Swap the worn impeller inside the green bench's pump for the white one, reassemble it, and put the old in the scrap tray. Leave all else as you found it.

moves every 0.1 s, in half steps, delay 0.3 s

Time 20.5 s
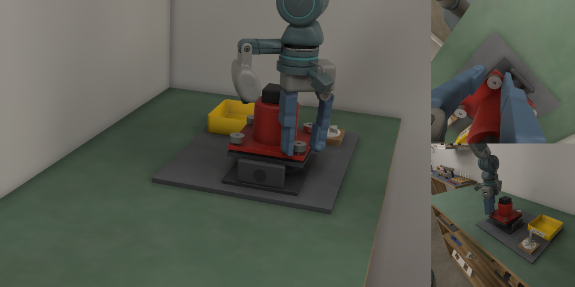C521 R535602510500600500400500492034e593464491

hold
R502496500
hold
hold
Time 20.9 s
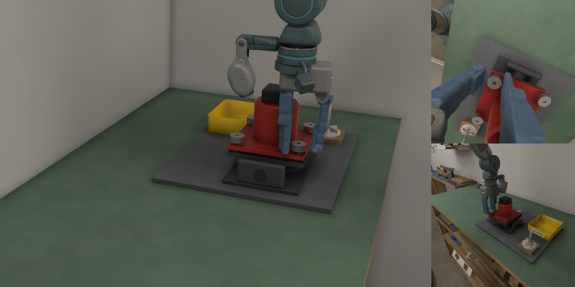C521 R535602512500600500402500521034e593465492

R506498500500500500465
R510498498500492500500
R510498494500456500500
R510498490500418500500
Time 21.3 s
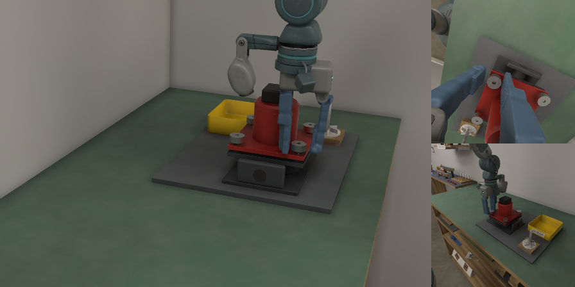C521 R535602512500600500402500520034e593464492

R512498488500398500500
R514498490500394498500
R516498492500392498500
R516498494500392498500
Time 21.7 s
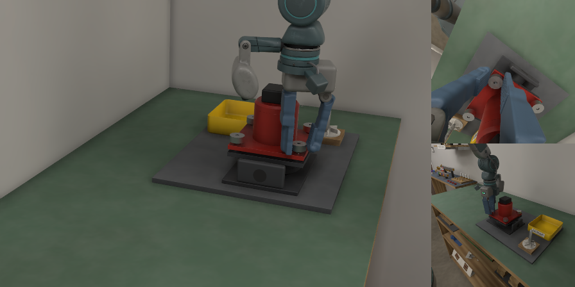C521 R536602511499600500401499490025e594464491

R518498498500394498500
R516498500500402498510
R512498498500438498509
R506498496500484498500
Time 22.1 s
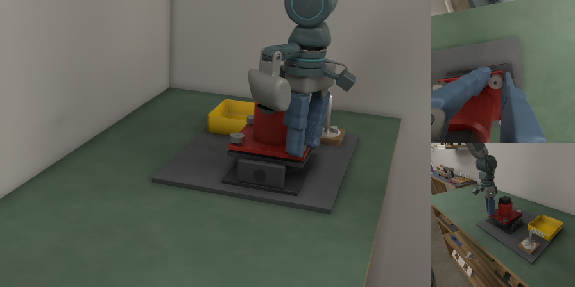C521 R538602509499600500437499422025e595463491

R496496498500540498500
R488496500500584498500
R488498502500604500500
R488498504502606500500
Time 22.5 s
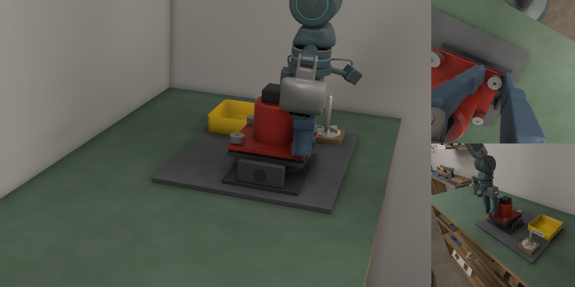C521 R540602508500600500478500402035e595462490

R490498508500606500500
R492498510500606500500
R494498514500606500500
R498496512502600500466
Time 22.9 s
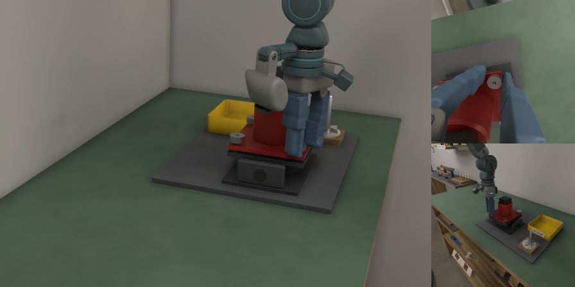C521 R537602509500600500421500438034e594463490

R504496508502564502500
R504496502500516502500
R506494496500458500500
R508494492500416500500
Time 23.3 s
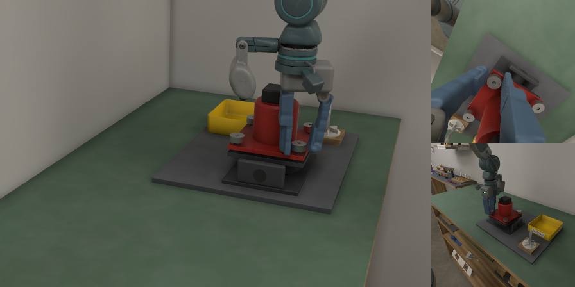C521 R535603511501600500401501510025e593465492

R510494490500396500500
R512494492500394500500
R514494494500394500500
R514494496500394500500
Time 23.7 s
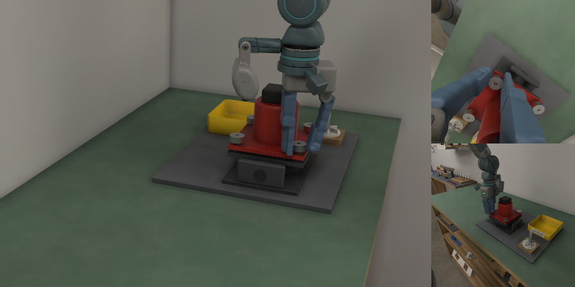C521 R536603510500600500401500489024e594464491

R514494498500394500500
R514494500500402500510
R510494498500438500500
R504496494500484500500
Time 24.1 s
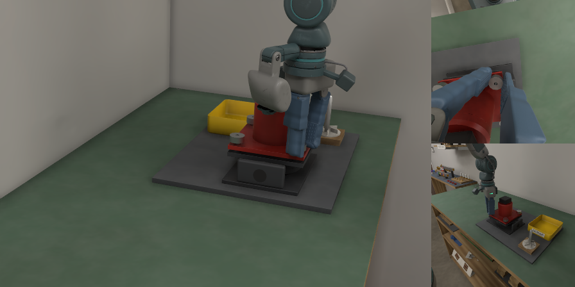C521 R538603509500600500437500422024e595463491

R496496494500540498500
R490498500500584498500
R488498504500604500500
R488498506500606502500
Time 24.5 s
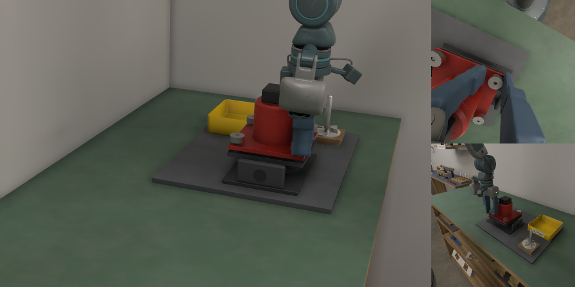C521 R540602508500600500478500402034e596462490

R490498508500606500500
R492498510500606500500
R494498512500606500500
R498496512500598500466
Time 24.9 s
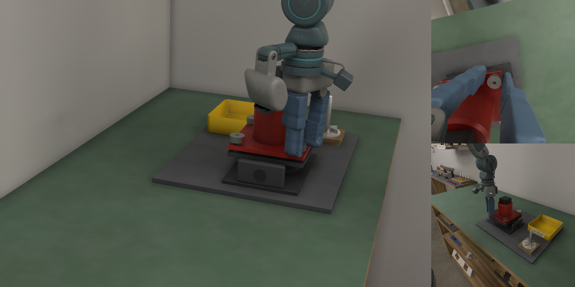C521 R537602509500600500421500438034e594463490

R504496508502562500500
R508498502502516502500
R506496496500460502500
R508496490500416500500
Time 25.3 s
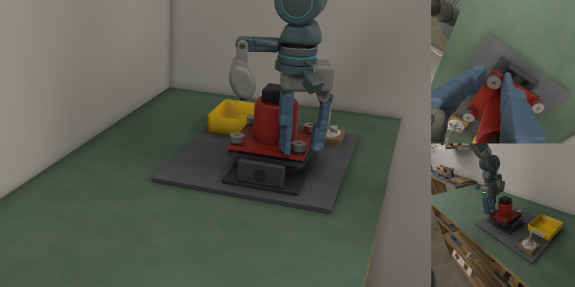C521 R535602511501600499401501510032e593465492

R510496490500396500500
R512496492500394500500
R514496494500394500500
R514496496500394498500
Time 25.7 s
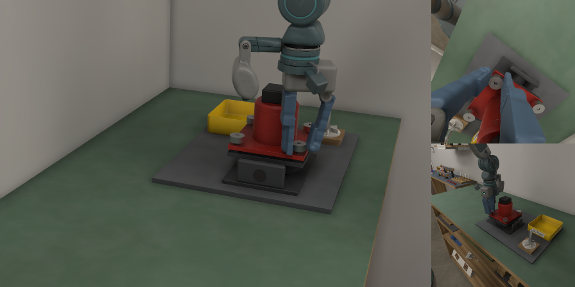C521 R536602510500600500401500490024e594464491

R516496498500394498500
R514496500500402500510
R510496498500438500500
R504496494500484498500
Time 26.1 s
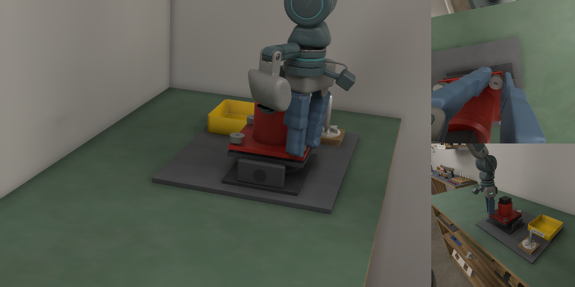C521 R538602509500600500437500422024e595463491

R496496494500540498500
R490496494500584500500
R488498500500604500500
R488498506500606500500
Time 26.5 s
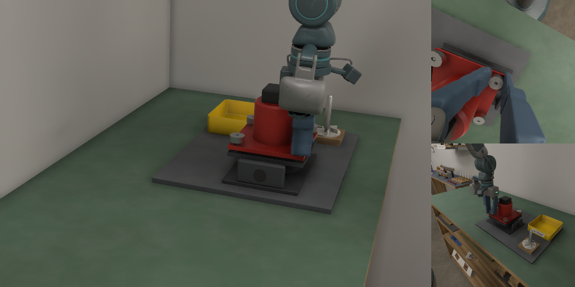C521 R539602509500600500478500402024e595462491

R490498510500606500500
R492498510500606500500
R494498512500606500500
R498498512500600500466
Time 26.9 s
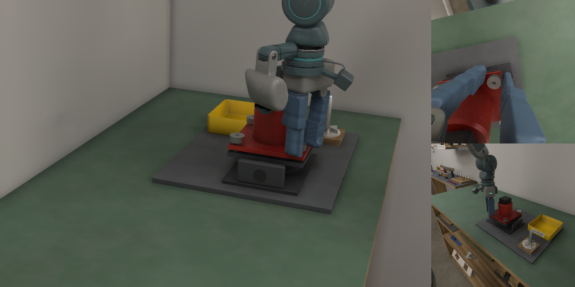C521 R537602509500600500421500438034e594463490

R504496508502562500500
R508496502502516502500
R508496496500460502500
R508498492500416500500
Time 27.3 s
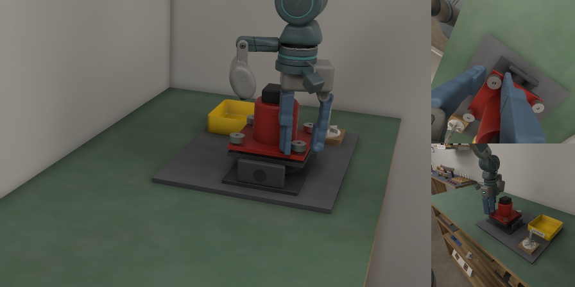C521 R535602511501600499401501511034e593465492

R510498490500396498500
R512498492500394498500
R514498494500394498500
R514498496500394498500
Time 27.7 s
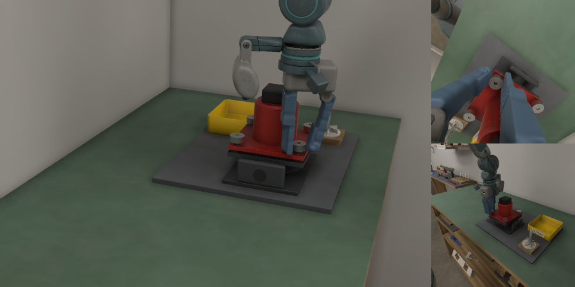C521 R536602510499600500401499490024e594464491

R516498498500394498500
R514498500500400498500
R510498502502436498500
hold
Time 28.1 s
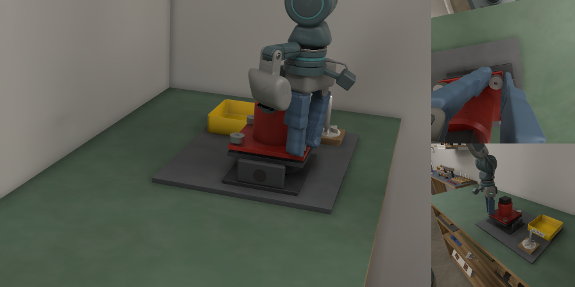C521 R538602509499600500437499422024e595463491

hold
hold
R502498496500500500510
R500498494500508500500
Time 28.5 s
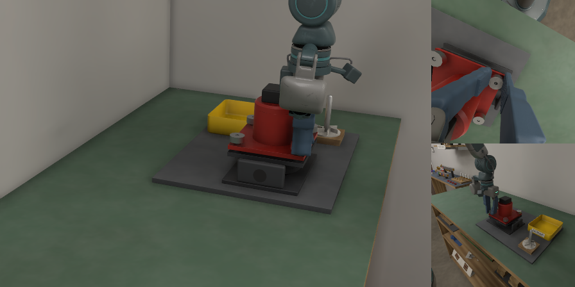C521 R540602509500600500480500402024e596462491

R496498494502544500500
R490498496502582500500
R488498502500602500500
R488498506500606500500
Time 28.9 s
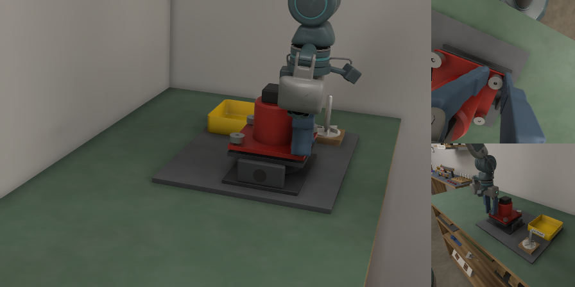C521 R539602509500600500474500403034e595462491

R490496510500606500500
R492496510500606500500
R494496512500606502500
R498498512500598502466
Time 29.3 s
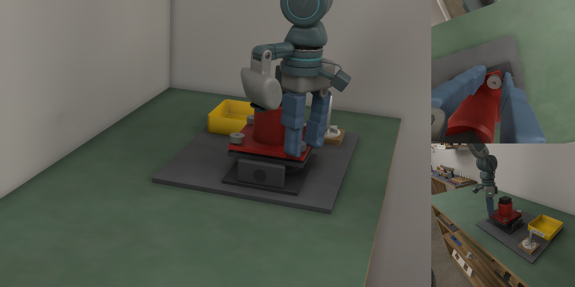C521 R536602509501600500416501446034e594463490

R504498508500562500500
R508498502500516500500
R506496496502460500500
R508496492502416500500
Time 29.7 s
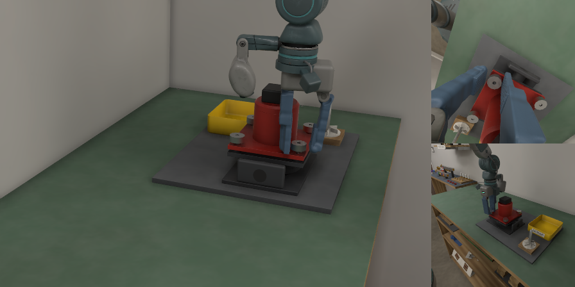C521 R535602511500600499401500516026e593464492

R510496490500396500500
R512496492500394500500
R514496494500394500500
R514496496500394498500
